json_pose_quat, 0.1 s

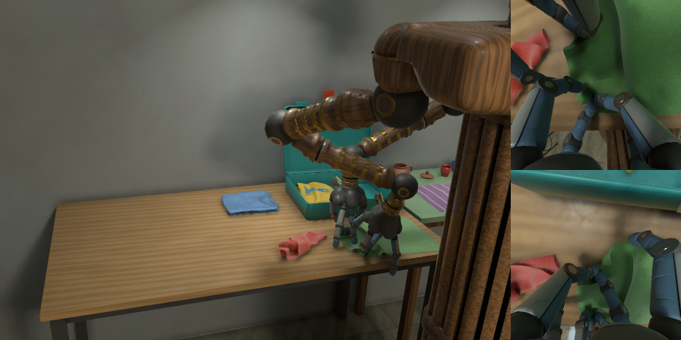R 531 100 18, 0 0 -100, -67 -74 0, 0, tips 0 -7 178, 90 0 179, 0 9 178, -116 0 176. L 387 94 18, 31 18 -93, 51 -86 1, 0, tips 0 9 178, 45 0 179, 0 -7 176, -113 0 177. Base. Camera -897 902 872, 89 -28 -37, -29 -96 3
{"right": {"position": [0.531, 0.100, 0.018], "rotation": [0.000, 0.932, -0.362, 0.000], "gripper": 0.000, "thumb": [0.000, -0.007, 0.178], "index": [0.090, 0.000, 0.179], "middle": [0.000, 0.009, 0.178], "ring": [-0.116, 0.000, 0.176]}, "left": {"position": [0.387, 0.094, 0.018], "rotation": [0.046, -0.948, -0.262, -0.177], "gripper": 0.000, "thumb": [0.000, 0.009, 0.178], "index": [0.045, 0.000, 0.179], "middle": [0.000, -0.007, 0.176], "ring": [-0.113, 0.000, 0.177]}, "base": [0.000, 0.000, 0.000]}

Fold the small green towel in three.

{"right": {"position": [0.530, 0.100, 0.018], "thumb": [0.000, -0.003, 0.176], "middle": [0.000, 0.008, 0.178]}, "left": {"position": [0.386, 0.094, 0.019], "thumb": [0.000, 0.007, 0.177], "middle": [0.000, -0.003, 0.174]}}
